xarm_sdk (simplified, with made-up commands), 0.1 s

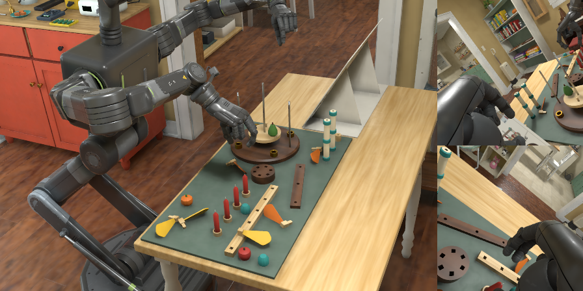R 480 -67 168, 11 3 -99, 99 3 11, 43, tips 15 18 124, 24 76 125, 6 76 125, -10 40 66, -21 39 59. L 402 452 259, 25 -46 -85, -55 66 -51, 15, tips 15 -26 124, 16 -68 125, 6 -44 74, -10 -40 66, -21 -39 60. Base. Camera 1084 -1247 955, -42 74 -52, 89 45 -8
right.set_servo_cartesian([479.9, -66.8, 167.7, 173.6, -1.8, 91.7])
right.set_gripper_position(384)
right.move_thumb(15.2, 17.7, 124.3)
right.move_index(24.2, 76.2, 125.0)
right.move_middle(6.1, 75.9, 125.1)
right.move_ring(-9.8, 40.3, 65.9)
right.move_little(-21.0, 39.0, 59.4)
left.set_servo_cartesian([402.1, 452.1, 259.4, -148.9, -5.0, -143.2])
left.set_gripper_position(132)
left.move_thumb(14.8, -26.1, 123.9)
left.move_index(15.5, -67.9, 125.3)
left.move_middle(6.0, -44.0, 74.2)
left.move_ring(-9.9, -40.4, 66.0)
left.move_little(-21.3, -39.2, 59.5)
base.move(0.0, 0.0, 0.0)

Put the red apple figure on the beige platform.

right.set_servo_cartesian([488.5, -110.8, 163.9, 172.9, -2.4, 78.7])
right.set_gripper_position(381)
right.move_thumb(15.4, 17.8, 124.3)
right.move_index(24.2, 76.3, 125.0)
right.move_middle(6.1, 76.0, 125.1)
right.move_ring(-9.8, 40.5, 66.0)
right.move_little(-21.6, 39.0, 59.6)
left.set_servo_cartesian([402.0, 451.9, 260.0, -148.9, -4.9, -143.2])
left.set_gripper_position(128)
left.move_thumb(14.9, -26.0, 123.9)
left.move_index(15.4, -68.0, 125.3)
left.move_middle(6.0, -44.0, 74.3)
left.move_little(-20.6, -39.2, 59.1)
